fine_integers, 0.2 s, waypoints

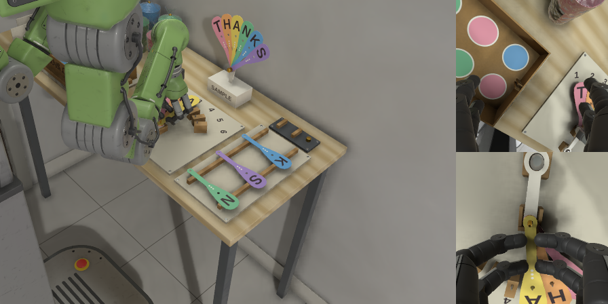R 414 9 810, 1 0 -100, -14 99 0, 7, tips 18 -12 130, 18 11 131, -18 11 131, -18 -12 131. L 405 232 912, 28 -3 -96, 59 -78 20, 126, tips 18 74 147, 18 -74 147, -18 -74 147, -18 74 147. Base. Camera -287 -766 1671, 57 45 -68, 68 -72 9
41448,935,80976,-2169,31251,58,715,1842,-1243,13034,1842,1072,13061,-1842,1070,13115,-1842,-1232,13111,40475,23242,91182,28277,9843,3828,12610,1843,7399,14658,1842,-7406,14654,-1842,-7406,14654,-1842,7406,14654,0,0,0

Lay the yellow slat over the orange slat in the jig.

41418,910,80990,-2062,31343,31,1131,1842,-1497,13029,1842,1322,13056,-1842,1321,13111,-1842,-1484,13110,40478,23182,91218,28299,9858,3863,12610,1843,7402,14656,1842,-7410,14652,-1842,-7410,14652,-1842,7410,14652,6,28,-3
